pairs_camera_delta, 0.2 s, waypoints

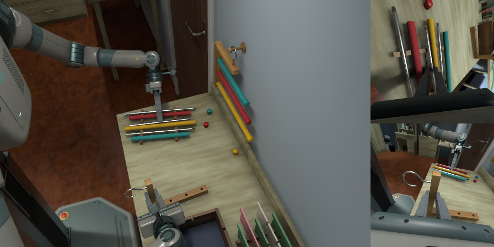R -111 237 1034, -30 -30 91, 93 -31 20, 19. L -110 -19 1374, 11 98 15, 5 15 -99, 15. Base. Camera 1029, -6 -67 -74

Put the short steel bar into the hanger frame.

R: position x=+0 y=+0 z=+0 rotation rx=+0.0 ry=-0.1 rz=+0.1 grip=-19 | L: position x=+1 y=+5 z=+1 | base forward=+0 left=+0 turn_left=+0.0
